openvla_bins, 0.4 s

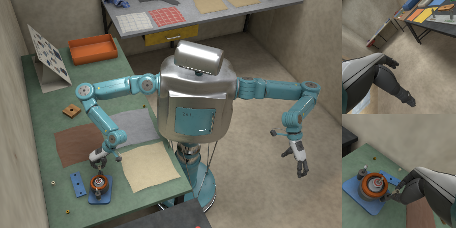R -354 260 1632, -4 68 73, -99 7 -12, 4, tips 15 34 125, 16 59 126, 6 45 64. L 544 229 1490, -3 68 73, -44 -67 60, 96, tips 15 12 123, 21 -106 124, 4 -106 125. Base. Camera 1512, 3 -68 -73

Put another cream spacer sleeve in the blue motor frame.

127 133 133 128 128 128 0 128 128 128 128 128 128 128 128 128 128 128 128 128 128 128 255 128 128 128 128 128 128 128 128 128 128 128 128
